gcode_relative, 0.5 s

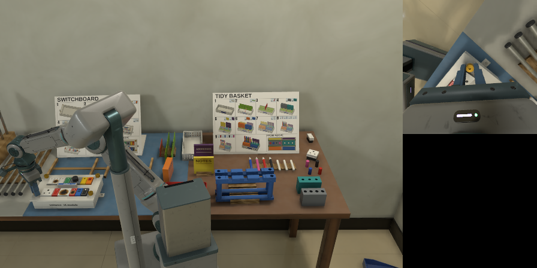R 419 492 72, 0 0 -100, 89 46 0, 18. Base. Camera -884 161 1064, 81 -24 -54, -30 -95 -2

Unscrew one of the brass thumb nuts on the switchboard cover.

G91 G1 X0.1 Y0.0 Z0.0 A0.1 B0.7 C63.9 S0.0
